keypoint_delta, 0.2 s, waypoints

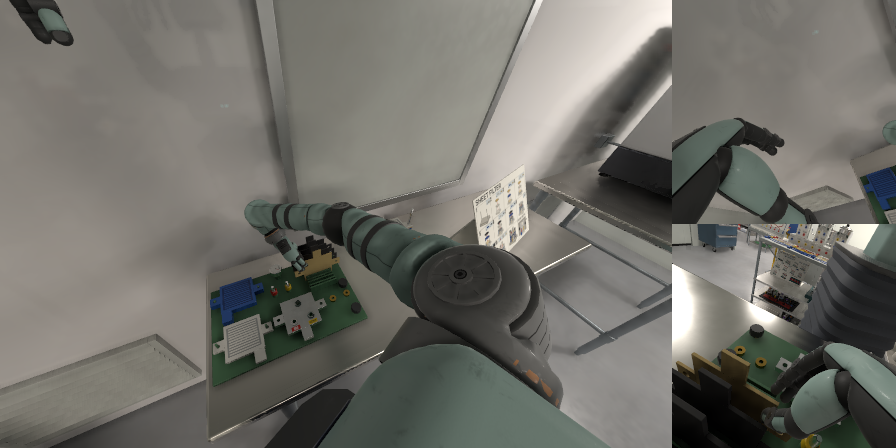R -107 575 465, 35 90 25, 41 10 -91, 15, tips 13 25 104, 18 53 106, 4 54 105. L -255 3 268, 0 100 0, 72 0 -70, 81, tips 13 10 103, 18 -89 104, 3 -90 105. Base. Head -46 41. Camera 691, 0 66 75, 100 0 0

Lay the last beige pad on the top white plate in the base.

R504508501497500504501501496t500499500i500500500m500500500 L500500500 B500500500
